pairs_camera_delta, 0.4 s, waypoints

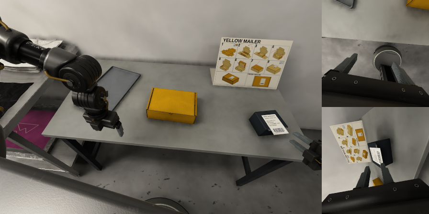R 581 137 638, -10 -44 89, 4 89 45, 31. L -215 97 611, 0 62 79, 97 20 -15, 100. Base. Head 14 52. Camera 711, 0 -62 -78

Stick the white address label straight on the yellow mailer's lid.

R: position x=-3 y=-3 z=+60 rotation rx=-0.2 ry=+0.2 rz=+0.1 | L: position x=+0 y=+0 z=+0 | base forward=+0 left=+0 turn_left=+0.0
